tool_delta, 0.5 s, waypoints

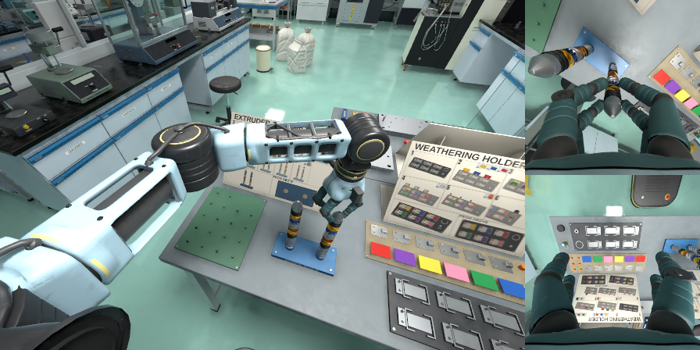R 501 254 71, 0 100 0, -95 0 32, 112, tips 19 -66 131, 19 66 131, -19 66 131, -19 -66 131. L 176 449 311, 0 100 0, 95 0 31, 13, tips 19 16 129, 19 -13 129, -19 -18 131, -19 19 131. Base. Head 19 46. Camera 686, 0 72 69, 100 0 0

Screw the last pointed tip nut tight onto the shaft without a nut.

R500500500 L500500500500500500508t500503501i500496501m500504498r500495498 B500500500
